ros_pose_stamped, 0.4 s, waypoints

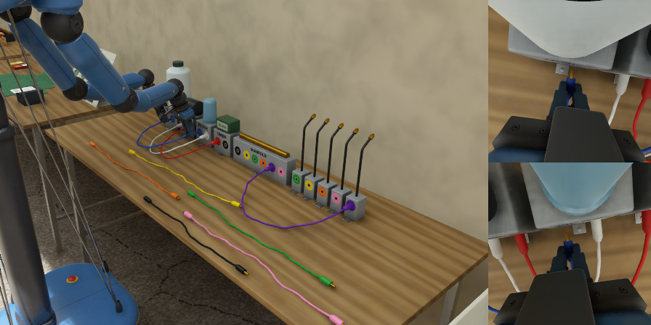R 641 4 61, 31 0 -95, 0 -100 0, 14. L 645 225 61, 34 0 -94, 0 -100 0, 14. Base. Camera -428 -1601 822, 59 69 -43, 76 -65 0
right_pose: {position: {x: 0.6412, y: 0.0038, z: 0.0613}, orientation: {x: 0.988, y: 0.000, z: 0.156, w: 0.001}}
right_gripper: {position: 0.0137}
left_pose: {position: {x: 0.6447, y: 0.2251, z: 0.0610}, orientation: {x: -0.985, y: 0.001, z: -0.174, w: 0.000}}
left_gripper: {position: 0.0137}
base: {forward: 0.0000, left: 0.0000, turn_left: 0.000}

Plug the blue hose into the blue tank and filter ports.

right_pose: {position: {x: 0.6405, y: 0.0040, z: 0.0619}, orientation: {x: 0.988, y: -0.001, z: 0.156, w: 0.001}}
right_gripper: {position: 0.0000}
left_pose: {position: {x: 0.6455, y: 0.2230, z: 0.0606}, orientation: {x: -0.985, y: 0.001, z: -0.174, w: 0.000}}
left_gripper: {position: 0.0000}
base: {forward: 0.0001, left: 0.0002, turn_left: 0.000}
